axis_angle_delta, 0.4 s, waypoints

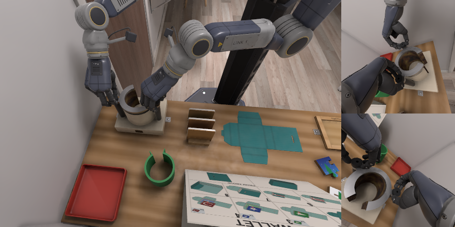R 614 -123 169, -1 0 -100, 71 70 -1, 22, tips 16 29 124, 24 65 125, 6 66 125, -10 42 57, -22 41 52. L 519 -12 169, 0 -1 -100, -93 35 0, 21, tips 15 -29 124, 21 -65 125, 4 -66 125, -12 -61 122, -28 -64 110. Base. Camera 704 263 640, -33 -37 -86, -72 69 -2

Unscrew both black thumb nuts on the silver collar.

right position: 0.1 -0.1 0.0; rotation: 0.07 -0.05 1.00 7.5; gripper: 0.6; thumb: -0.1 1.1 -0.3; index: -0.1 -0.7 -0.2; middle: 0.0 -0.7 -0.2; ring: -0.1 0.1 -0.1; little: 0.0 0.1 0.0
left position: 0.1 0.0 0.0; rotation: 0.07 0.00 1.00 7.2; gripper: 1.9; thumb: 0.1 -0.2 -0.1; index: 0.0 0.2 0.0; middle: 0.0 -0.1 0.0; ring: 0.0 0.0 0.0; little: 0.0 0.0 0.0
base: 0.0 0.0 0.0
